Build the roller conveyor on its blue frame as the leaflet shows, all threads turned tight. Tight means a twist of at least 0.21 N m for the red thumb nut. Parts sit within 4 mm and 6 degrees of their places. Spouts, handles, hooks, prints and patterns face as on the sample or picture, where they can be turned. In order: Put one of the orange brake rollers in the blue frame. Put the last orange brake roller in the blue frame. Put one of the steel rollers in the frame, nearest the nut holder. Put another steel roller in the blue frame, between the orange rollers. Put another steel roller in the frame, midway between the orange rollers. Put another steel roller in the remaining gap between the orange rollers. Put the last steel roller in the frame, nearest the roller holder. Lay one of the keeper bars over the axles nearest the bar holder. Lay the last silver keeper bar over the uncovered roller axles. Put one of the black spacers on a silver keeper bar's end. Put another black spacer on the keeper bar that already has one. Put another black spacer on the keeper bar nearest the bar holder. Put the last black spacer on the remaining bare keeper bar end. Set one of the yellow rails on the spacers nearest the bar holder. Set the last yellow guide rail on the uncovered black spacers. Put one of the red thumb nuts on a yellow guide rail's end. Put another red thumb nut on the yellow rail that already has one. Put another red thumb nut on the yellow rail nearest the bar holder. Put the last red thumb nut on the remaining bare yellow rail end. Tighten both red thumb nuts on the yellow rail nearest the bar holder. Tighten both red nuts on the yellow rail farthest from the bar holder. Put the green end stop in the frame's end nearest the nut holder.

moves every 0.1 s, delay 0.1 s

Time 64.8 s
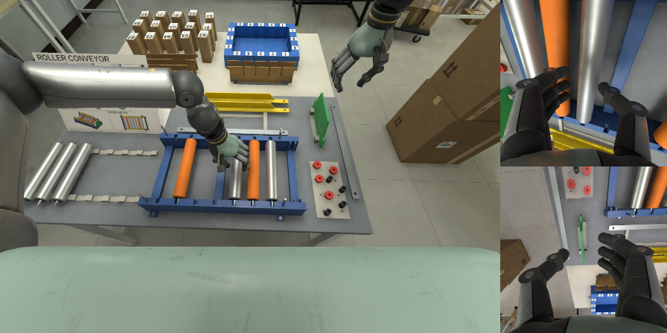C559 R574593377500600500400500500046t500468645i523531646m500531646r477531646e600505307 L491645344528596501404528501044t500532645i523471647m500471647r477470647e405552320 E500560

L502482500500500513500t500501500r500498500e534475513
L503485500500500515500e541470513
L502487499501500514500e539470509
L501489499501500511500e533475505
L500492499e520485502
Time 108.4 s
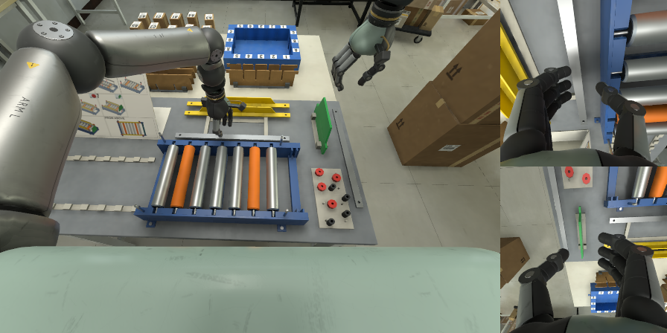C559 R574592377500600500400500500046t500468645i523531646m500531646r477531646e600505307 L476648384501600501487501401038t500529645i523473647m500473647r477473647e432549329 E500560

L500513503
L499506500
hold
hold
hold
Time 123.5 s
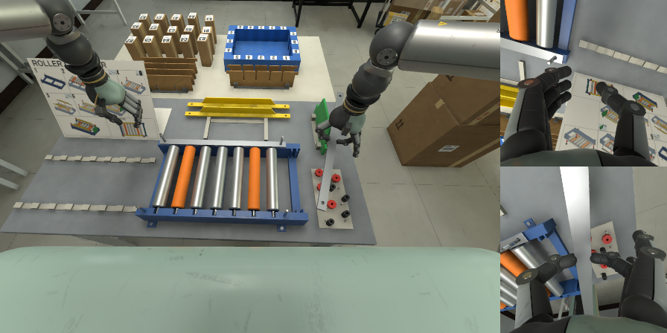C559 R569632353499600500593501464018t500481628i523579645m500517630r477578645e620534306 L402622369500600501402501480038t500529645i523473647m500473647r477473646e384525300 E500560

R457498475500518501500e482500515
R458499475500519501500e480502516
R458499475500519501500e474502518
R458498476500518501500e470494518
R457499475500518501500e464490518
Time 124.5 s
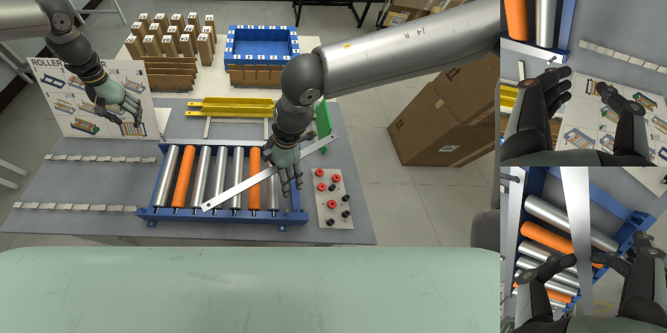C559 R521631326499600503549503413018t500481628i523579645m500517630r477578645e589530324 L402622369500600502402501480038t500529645i523473647m500473647r477473646e384525300 E500560

R457499474500514501500e450490507
R457499474500513501500e448494504
R457501474500514500500e450503503
R457501475500515501500e450507500
R459503475500516501500e450500495
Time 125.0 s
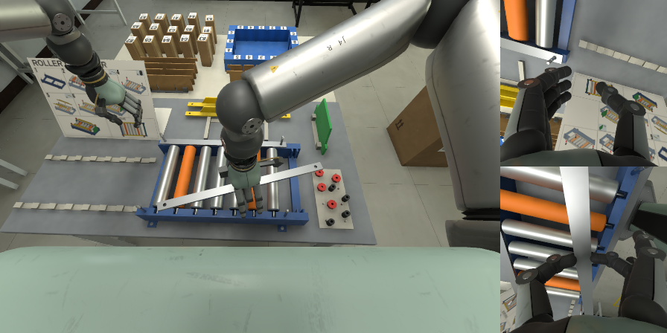C559 R497631313500600504523504403018t500481628i523579645m500517630r477578645e561528328 L402622370500600502402501480038t500529645i523473647m500473647r477473646e385525300 E500560

R460504476501516501500e450496491
R467507480501512500500e457503491
R474509484500508500500e467510493
R486509491500504501500e483511497
R495508496e493507499
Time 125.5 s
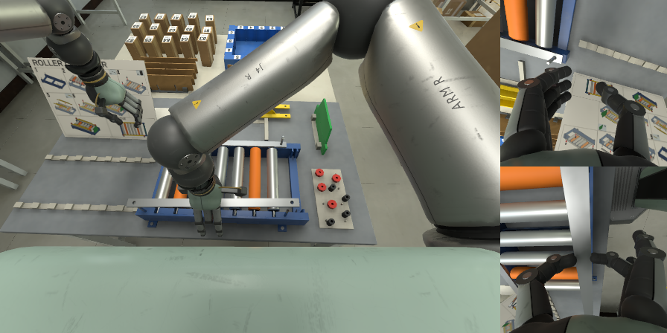C559 R477635302501600505498505400018t500481628i523579645m500517630r477578645e536530324 L403622370500600502402501480038t500529645i523473647m500473647r477473646e385525300 E500560

R500504499
hold
R501499498500500500500
R501499498
hold
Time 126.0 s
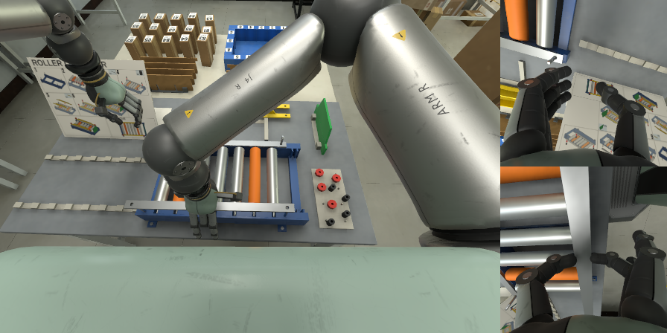C559 R475638301500600505497505400018t500481628i523579645m500517630r477578645e534532323 L402622370500600502402501480038t500529645i523473647m500473647r477473646e385525300 E500560

hold
R502498500
R503498500
hold
hold
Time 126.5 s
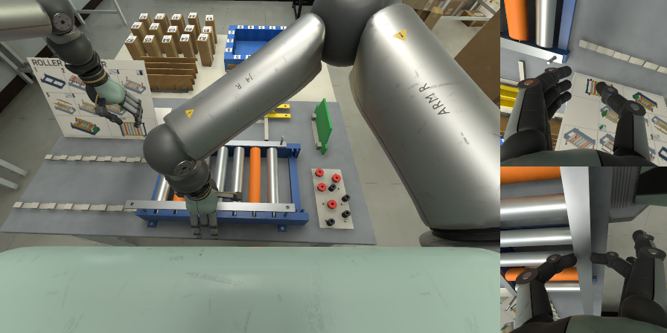C559 R476638301500600505497505400018t500481628i523579645m500517630r477578645e535532324 L403622370500600502402501480038t500529645i523473647m500473647r477473646e385525300 E500560

hold
R501499499501501500500
R502500498502501500500
R502501498503500501500
R502501499504500501500
R502502499503500501500
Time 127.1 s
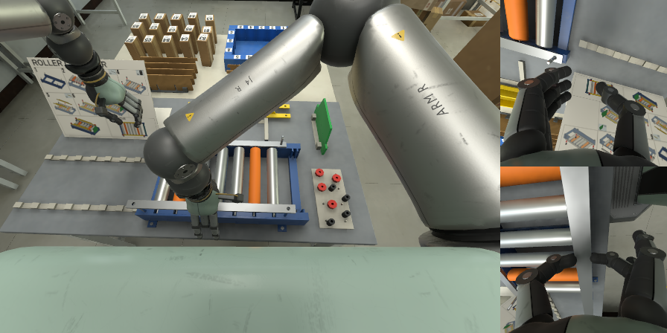C559 R476638301500600507496507400018t500481628i523579645m500517630r477578645e534532323 L403622370500600502402501480038t500529645i523473647m500473647r477473646e385525300 E500560

R502503499
R502504499
R501504499
R501504499
R501505498501500500500
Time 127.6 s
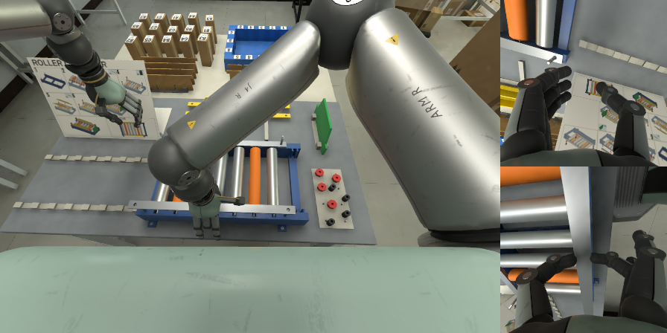C559 R476641301499600510496510401018t500481628i523579645m500517630r477578645e533533323 L402622370500600502402501480038t500529645i523473647m500473647r477473646e385525300 E500560

R501505498
R501504498
R501504499
R501504499
R501504499t500511495i500499500m500480488r500499500
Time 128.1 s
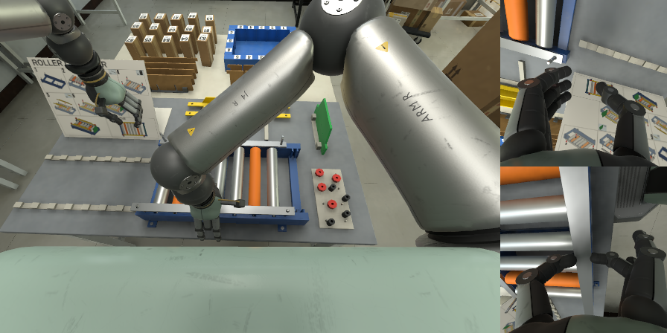C559 R477644301499599510496510401018t500481628i523579645m500517630r477578645e532535323 L403622370500600502402501480038t500529645i523473647m500473647r477473646e385525300 E500560

R501504499
R501504499
R501504499
R501504499
R501504499
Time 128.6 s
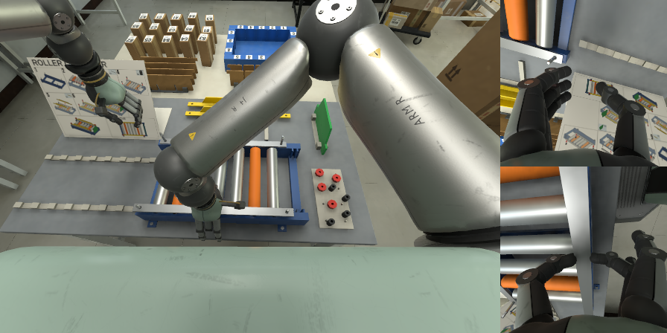C559 R477647301499599510496510401018t500481629i523578645m500516630r477577645e531537323 L403622370500600502402501480038t500529645i523473647m500473647r477473646e385525300 E500560

R501504499m500482489
R501504499m500483489
R501504500
R501504500t500511494m500484490
R501505499t500510494e500509501
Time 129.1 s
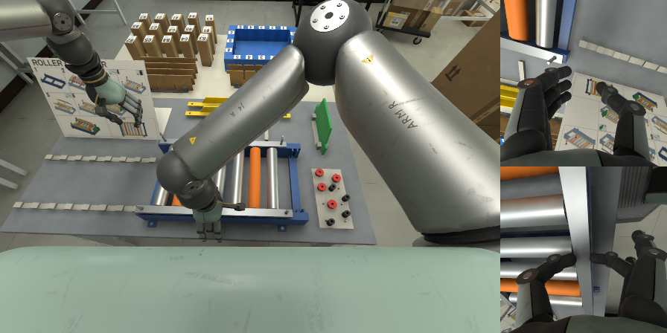C559 R477650301499599510496510401018t500481630i523578645m500516630r477577645e531539324 L403622370500600502402501480038t500529645i523473647m500473647r477473646e385525300 E500560

R501504499e502510502
R501502500
hold
hold
hold
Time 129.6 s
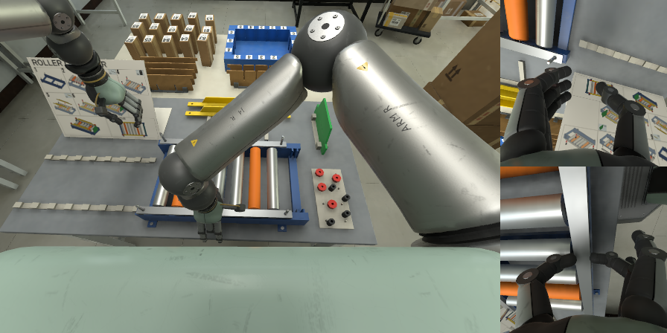C559 R477652301499599510496510401018t500481630i523578645m500516630r477577645e531542324 L403622370500600502402501480038t500529645i523473647m500473647r477473646e385525300 E500560

R501500499t500507496m500489494 L501495498
Rt500502499m500496499 L501492497
R501499499t500499500m500501500 L501490496
R501498499 L501491495
Rt500498500 L501494497
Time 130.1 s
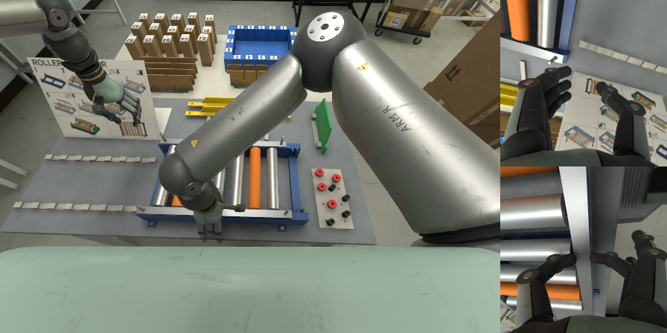C559 R477652301499599511496511401018t500481629i523578645m500516631r477577645e531542324 L403619369500600502402501480038t500529645i523473647m500473647r477473646e384524299 E500560

R501498499t500497500i500508496m500503500r500508496
R501498499t500494500i500514492m500507500r500516491
R501497499i500514492m500507500r500517490
R501494499i500513491r500516489
R501489499i500510493 L502498498
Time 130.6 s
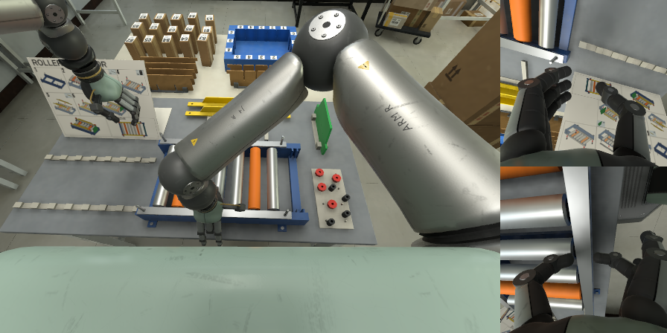C559 R477652301499599510496510401029t500476629i523590639m500522630r477590638e531542324 L402618368500600502402501480038t500529645i523473647m500473647r477473646e384523299 E500560

R500481499t500499500i500508494r500507494
R501473499499500500500i500506495r500504497
R501469499495500499500
R500471500492500499500r500501499
R500478500493500499500
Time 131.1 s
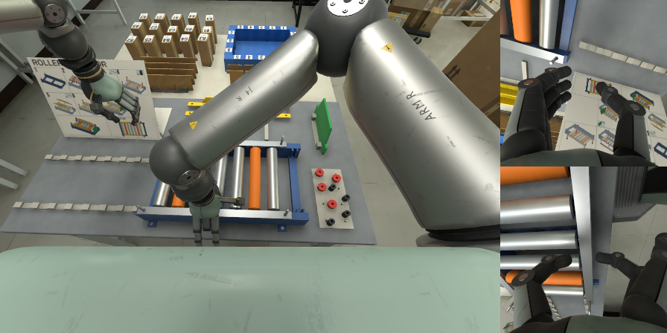C559 R477640301500600507496507400033t500474629i523601630m500524630r477602629e535535325 L403618368500600502402501480038t500529645i523473647m500473647r477473646e384523299 E500560

R501487499496500500500
R501494499
hold
hold
hold
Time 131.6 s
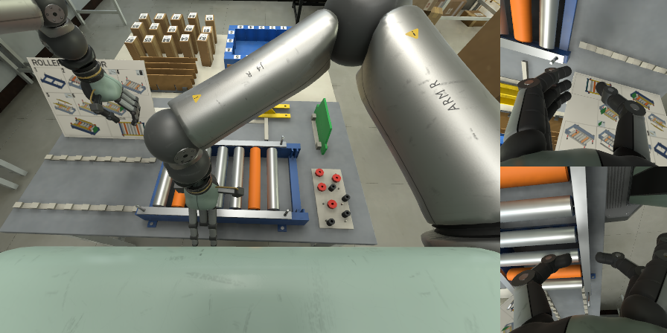C559 R476634301500600500496500400033t500474629i523602629m500524630r477602629e539533325 L403618368500600502402501480038t500529645i523473647m500473647r477473646e384523299 E500560

L501499499
hold
L502499499
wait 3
B500502498
B499509494
B497518488
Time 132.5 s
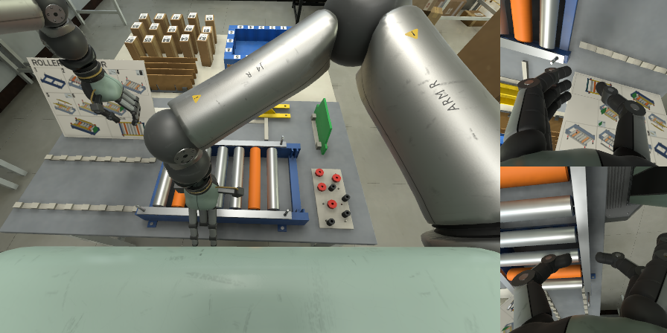C559 R476634301500600500496500400033t500474629i523602629m500524630r477602629e538533325 L403618368500600502402501480038t500529645i523473647m500473647r477473646e384523299 E500560

B496528483
B495537478
B495544473
B494550468
B494554465
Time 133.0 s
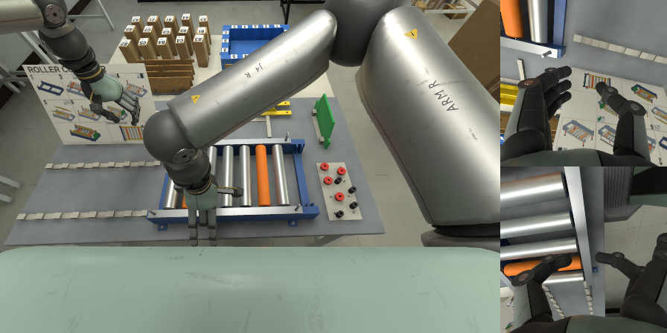C559 R476634301500600500497500400033t500474629i523602629m500524630r477602629e538533325 L402618368500600502402501480038t500529645i523473647m500473647r477473646e384523299 E500560

B494557464
B493559463
B493558463
B494558463
B494554465
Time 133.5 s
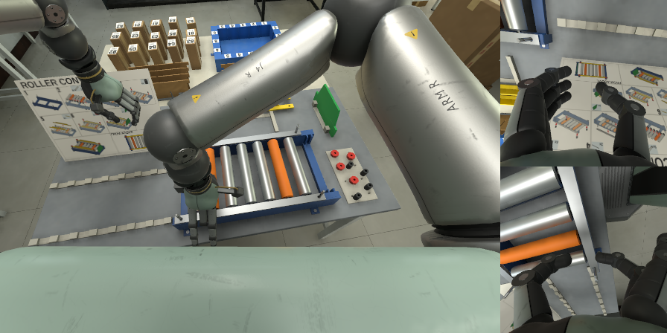C559 R476634301500600500496500400033t500474629i523602629m500524630r477602629e538533325 L403618368500600501402501480038t500529645i523473647m500473647r477473646e384523299 E500560

B494548469
B495543473
B496535478
B496528482
B497519488
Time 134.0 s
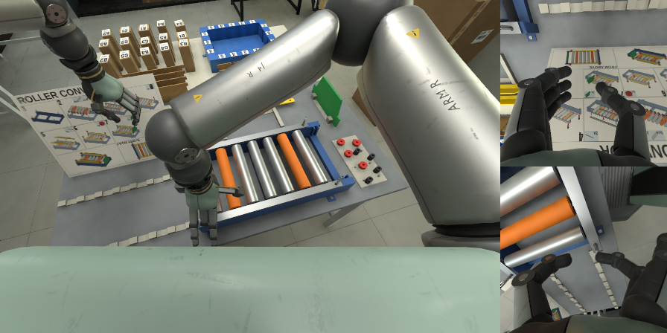C559 R477634301500600500496500400033t500474629i523602629m500524630r477602629e540533325 L404618369501600501402501480038t500529645i523473647m500473647r477473646e385523299 E500560

B499508495
hold
hold
hold
hold
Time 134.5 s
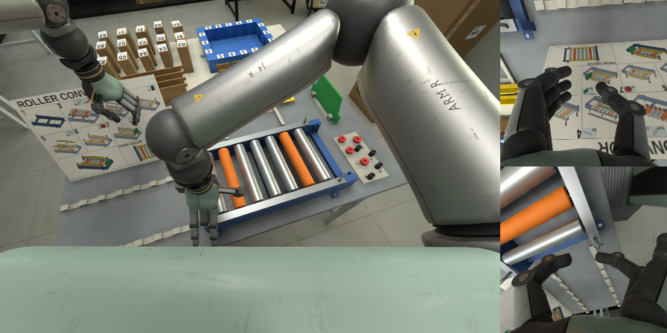C559 R477634301500600500496500400033t500474629i523602629m500524630r477602629e539533325 L403618368500600501402501480038t500529645i523473647m500473647r477473646e384523299 E500560

hold
hold
hold
hold
hold
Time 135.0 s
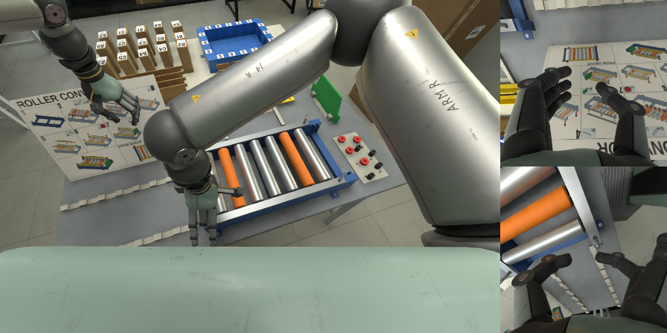C559 R476634301500600500496500400033t500474629i523602629m500524630r477602629e539533325 L403618368501600502402501480038t500529645i523473647m500473647r477473646e385523299 E500560

hold
Rt500497504i500498502m500503504r500498502
Rt500486513i500491508m500515513r500491508
Rt500467517i500481513m500533516r500481513
Rt500457512i500475515m500542511r500478514
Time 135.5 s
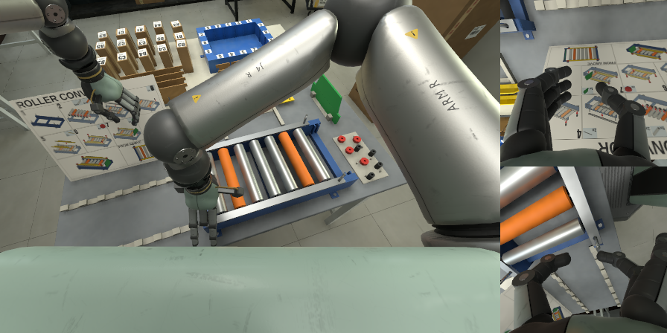C559 R476634301500600500496500400042t500470634i523600631m500530636r477600631e538533325 L403618368500600502402501480038t500529645i523473647m500473647r477473646e384523299 E500560

Rt500465504i500480510m500529504r500483510
Ri500489505r500488505
Rt500492498m500507499
hold
Ri500499500m500501499r500499500
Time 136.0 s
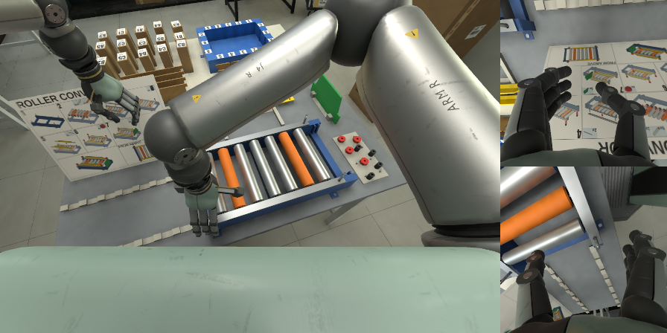C559 R476634301500600500496500400126t500426646i523575646m500571647r477575646e538533325 L403618368500600502402501480038t500529645i523473647m500473647r477473646e384523299 E500560

R505497500t500503499i500495500m500495500r500496500
R510494502t500507500i500492500m500492500r500493500
R523493505t500510500i500490500m500490500r500490500
R537494509500499500500t500510500i500490500m500490500r500490500
R547496512t500509500i500490500m500490500r500490500
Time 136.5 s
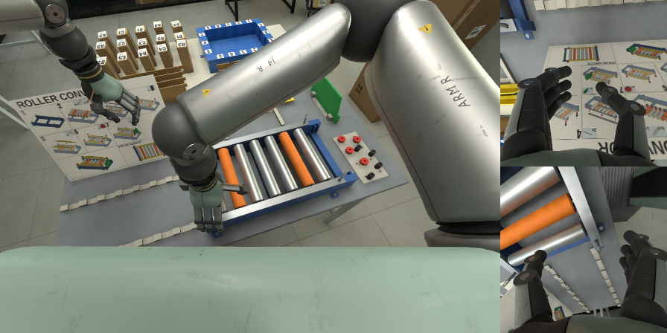C559 R481632302500600500496500400116t500432646i523566647m500565647r477566647e544531326 L403618368501600502402501480038t500529645i523473647m500473647r477473646e385523299 E500560

R551497513500499500500t500507499i500490500m500490500r500490500
R554498514t500506499i500489500m500489500r500489500
R553499514500499500500t500506499i500489500m500489500r500489500e556496496
R552500513t500507500i500489500m500489500r500489500e555496492
R552500513t500508500i500489500m500489500r500489500e555498488
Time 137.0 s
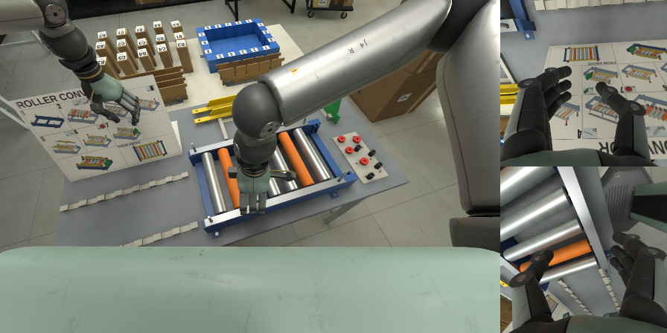C559 R508631310499600500498500400088t500443645i523549647m500549647r477550647e573529327 L403618368500600501402501480038t500529645i523473647m500473647r477473646e384523299 E500560

R553501514500499499500t500509500i500489500m500489500r500488500e554499484
R553501514t500510500i500488500m500489500r500488500
R553501514500499500500t500510500i500488500m500489500r500488500
R553501513500498500500t500510500i500488500m500488500r500488500
R553500514t500510500i500495500m500494500r500495500
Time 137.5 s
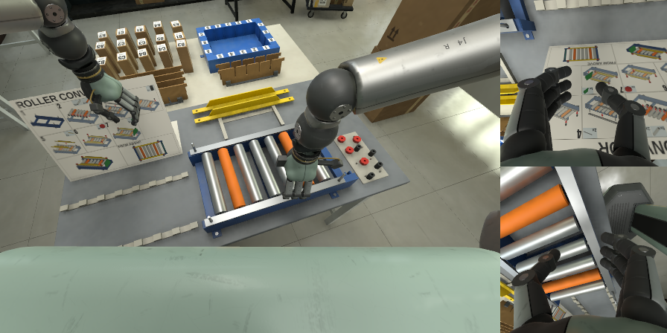C559 R537632318499600500500500400060t500454645i523532647m500532647r477532647e604529317 L403618368500600502402501480038t500529645i523473647m500473647r477473646e384523299 E500560

R552500514t500510500i500495500m500495500r500495500e542504468
R553501514500499500500t500511500e538504466
R553501514t500512500
R553501514500499499500t500504499i500497499m500497499r500497499
R552501513500499499500t500501500i500499500m500500499r500499500
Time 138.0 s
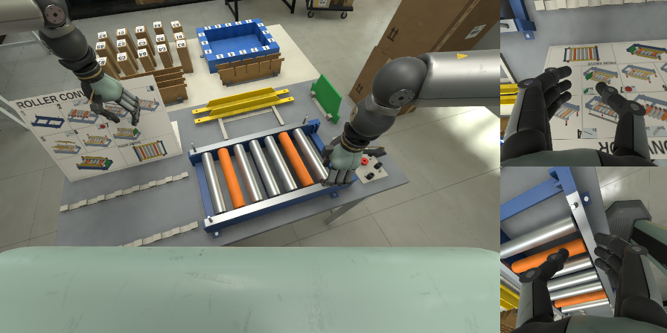C559 R566633326498600500502500400038t500469645i523524647m500524647r477524647e628533298 L402618368500600502402501480038t500529645i523473647m500473647r477473646e384524299 E500560

R552502514t500503500
R552504514501499499500t500505499i500499500m500499500r500499500
R552507514501498499500t500501500i500501500m500501500r500501500e512507480
R550511513t500502500e509506484
R547517513500499500500i500501500m500501500r500501500e507508489
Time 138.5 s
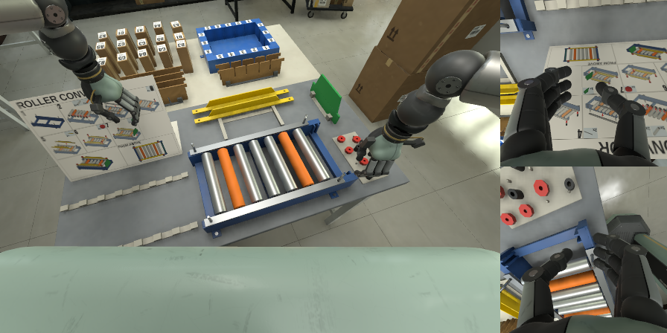C559 R594635334499600500504500400032t500473645i523523647m500523646r477523646e639538283 L402618368500600502402501480038t500529645i523473647m500473647r477473646e383524299 E500560

R545523512e504510495
R535530509e500514503
R525537506e500519505
R513531503e499518506
R505522500e498514505
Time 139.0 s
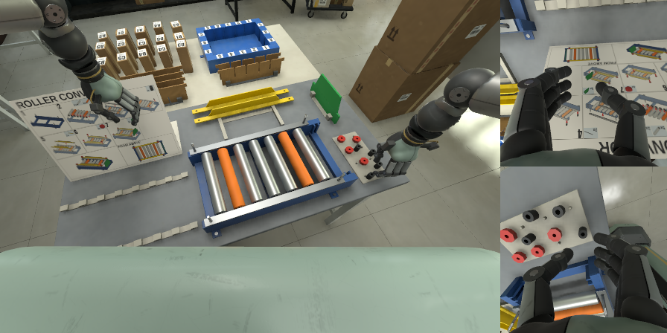C559 R616650340499600499505499400032t500474645i523524647m500524646r477524647e641545280 L402618368500600502402501480038t500529645i523473647m500473647r477473646e383523299 E500560

R500511499
hold
hold
hold
hold
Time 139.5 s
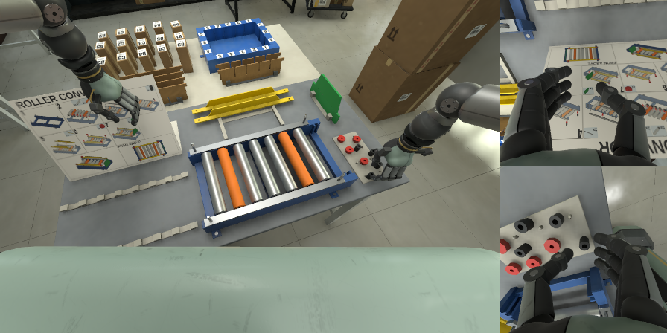C559 R617656341499600499505500400032t500475645i523524647m500524646r477524647e641548281 L402618368500600502402501480038t500529645i523473647m500473647r477473646e383523299 E500560

hold
hold
R498499499
hold
R498499499
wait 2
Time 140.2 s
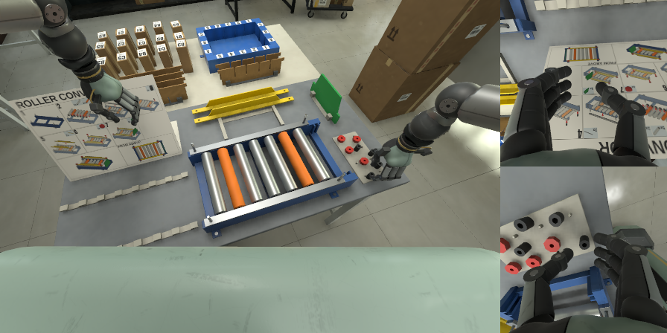C559 R617656341499600500505500400032t500475645i523524647m500524646r477524647e641548281 L402618368500600502402501480038t500529645i523473647m500473647r477473646e383523299 E500560

R500504499
R500508498500500499500
R499512498
R499514499t500502500i500498500m500499500r500498500
R500513499t500505500i500495500m500496500r500495500
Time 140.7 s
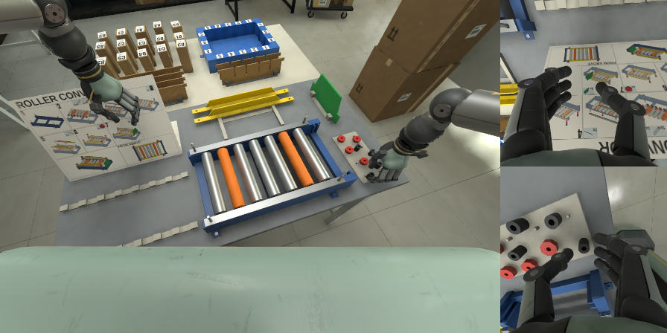C559 R617660340500600499505499400032t500475645i523524647m500524646r477524647e640549282 L402618368500600502402501480038t500529645i523473647m500473647r477473646e383523299 E500560

R500510499t500509500i500491500m500492500r500492500
R500505499t500510500i500490500m500490500r500490500
R500502499t500505500i500495500m500496500r500495500
Ri500495500m500501500r500495500
Rt500503498i500499499m500498499r500500499
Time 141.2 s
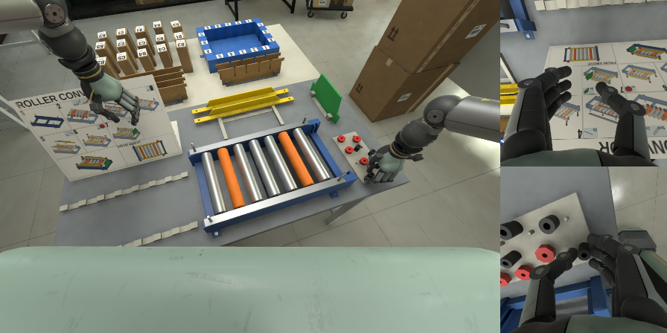C559 R617664341500600499505499400018t500483645i523514647m500518647r477515647e640551284 L402618368500600502402501480038t500529645i523473647m500473647r477473646e383523299 E500560

Rt500506498i500498499m500496499r500499499
Rt500506498m500495499r500499499
R500498499m500494499
R500493499i500499500
R499485499m500493498r500499500
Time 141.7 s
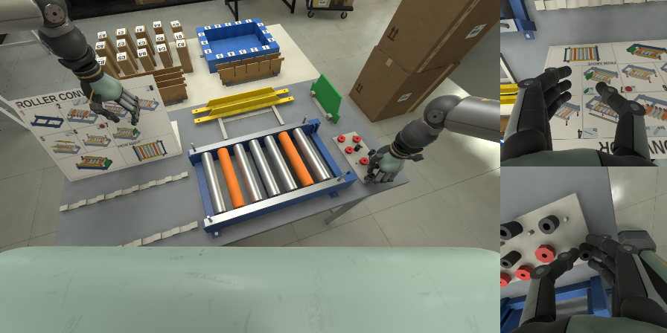C559 R617664340500600499505499400016t500485644i523512646m500518647r477513646e640551283 L402618368500600502402501480038t500529645i523473647m500473647r477473646e383523299 E500560

R498473499i500499500
R495462498r500499500
R487456495
R479455493
R470462490
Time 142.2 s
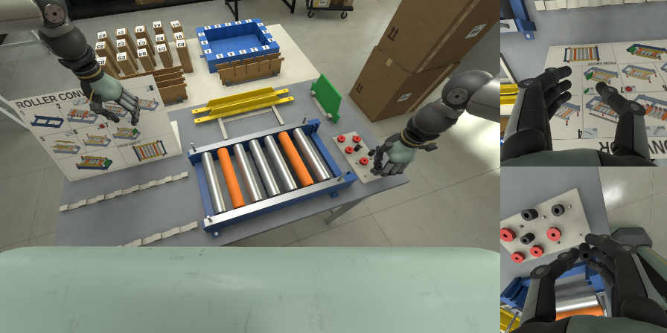C559 R613646339500600500505500400016t500485644i523511646m500518647r477512646e642547279 L402618368500600502402501480038t500529645i523473647m500473647r477473646e383523299 E500560

R462468487
R457476486e494487512
R454481485e491483517
R453487484499499501500e487482521
R451490483e484480524
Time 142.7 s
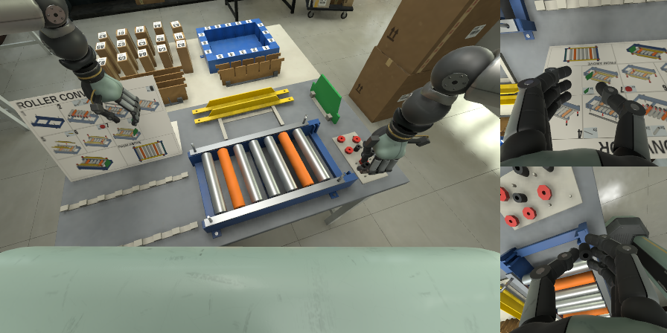C559 R591632333500600500505500400016t500485644i523511646m500518647r477512646e640541282 L402618368500600501402501480038t500529645i523473647m500473647r477473646e383524299 E500560

R451493483e479481528
R450495483
R450496483499500500500
R450497483m500492497
R452497484
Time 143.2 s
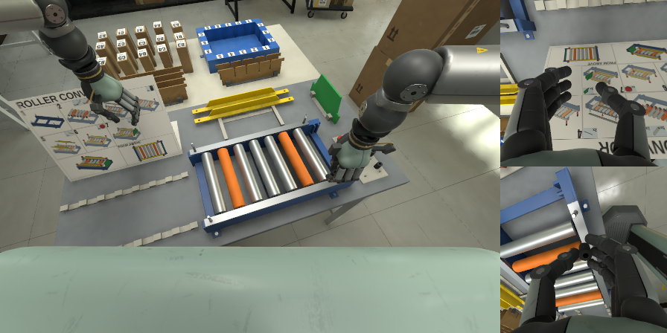C559 R564629324500600499506499400016t500485644i523511646m500518647r477512646e628532297 L402618368500600502402501480038t500529645i523473647m500473647r477473646e384523299 E500560

R451497484e462491533
R451497483499501501500e460490531
R452496483
R452497483
R451497483
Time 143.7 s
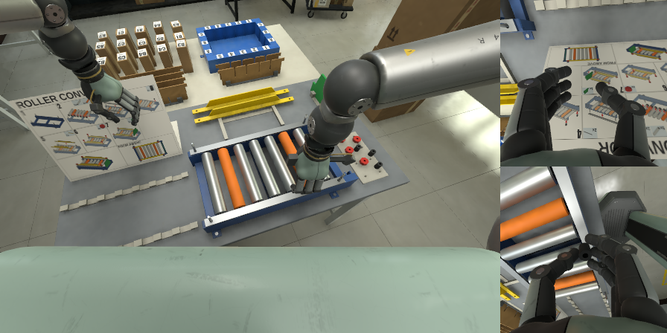C559 R537627315500600498505498400015t500485644i523511646m500518647r477512646e606527315 L403618368500600502402501480038t500529645i523473647m500473647r477473646e384523299 E500560

R451497484499500501500
R452496484e449498516
R452497483e448498513
R452498483e447499509
R452498483
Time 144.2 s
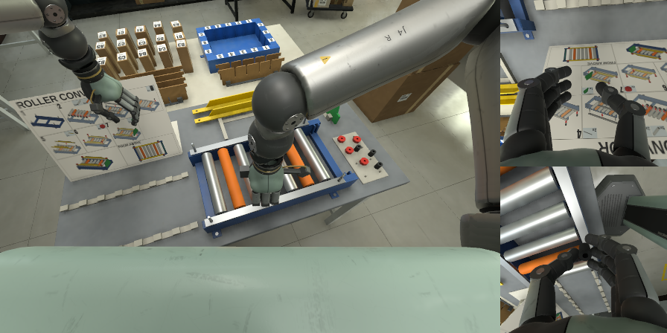C559 R510626306500600497505497400015t500485644i523511646m500518647r477512646e577526326 L403618368500600502402501480038t500529645i523473647m500473647r477473646e384523299 E500560

R452498483
R452500483
R454502484499500500500
R457505485
R463508487
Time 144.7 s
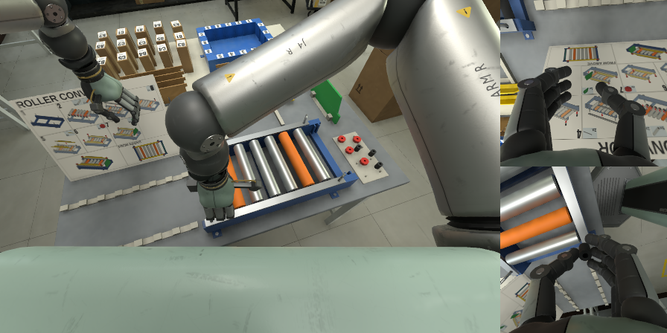C559 R483626298501600496505496400015t500485644i523511646m500518647r477512646e548527326 L403618368500600502402501480038t500529645i523473647m500473647r477473646e384523299 E500560

R477510491
R492510496
R499506498
hold
hold
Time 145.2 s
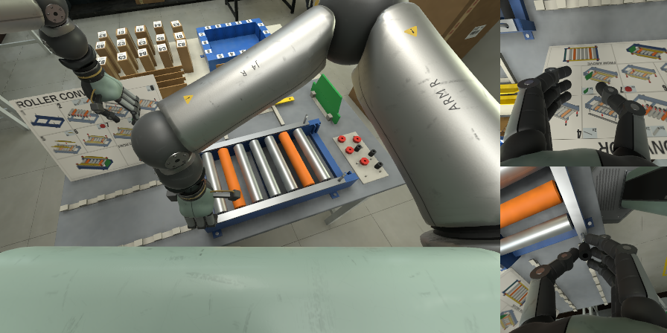C559 R474631295500600496505496400015t500485644i523511646m500518647r477512646e536532324 L403618368500600502402501480038t500529645i523473647m500473647r477473646e384523299 E500560

R501499499
hold
hold
R502499499
R503500499
hold
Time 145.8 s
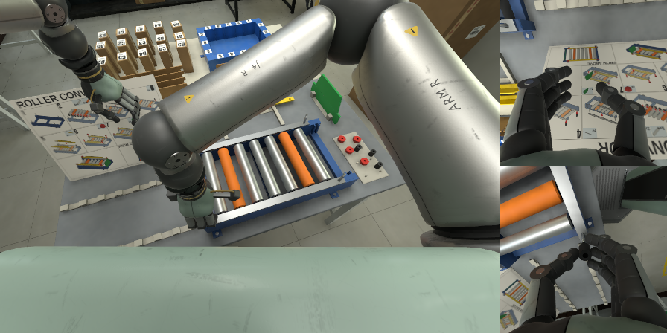C559 R475631295500600496505496400015t500485644i523511646m500518647r477512646e537532324 L403618368500600502402501480038t500529645i523473647m500473647r477473646e384523299 E500560

hold
hold
R501500499
R501502499499500500500
R501504499
R501504500
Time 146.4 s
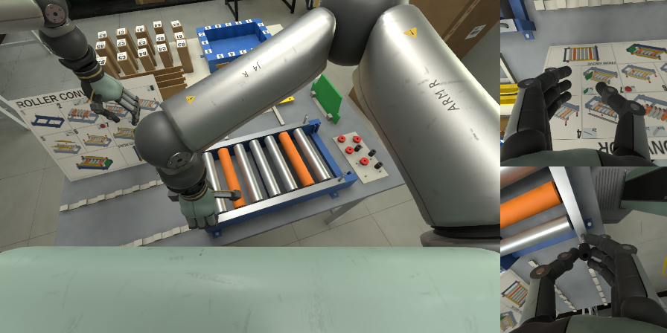C559 R475632295500600495505495400015t500485644i523511646m500518647r477512646e537532325 L403618368500600502402501480038t500529645i523473647m500473647r477473646e384523299 E500560

R501504500
R501505499
R501505499
R501505499
R501505499
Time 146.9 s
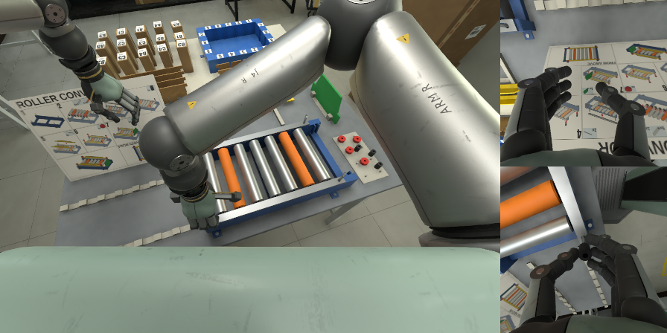C559 R475635295500600495505495400015t500485644i523511646m500518647r477512646e537534325 L403618368500600502402501480038t500529645i523473647m500473647r477473646e384523299 E500560

R501505499e497500499
R501505499
R501504499500500500500
R501505499
R501505499
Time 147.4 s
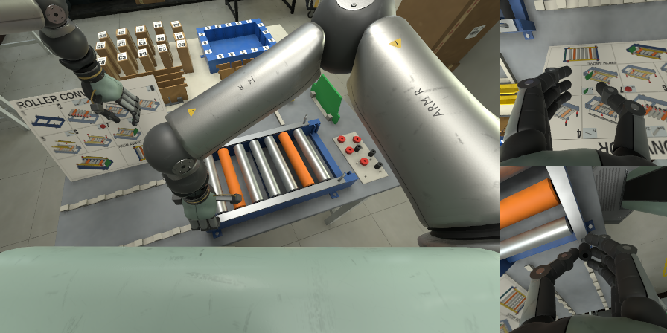C559 R475638295500600495505495400015t500485644i523511646m500518647r477512646e536535325 L403618368500600502402501480038t500529645i523473647m500473647r477473646e384523299 E500560

R501505499
R501505499
R501505499
R501505499
R501505499
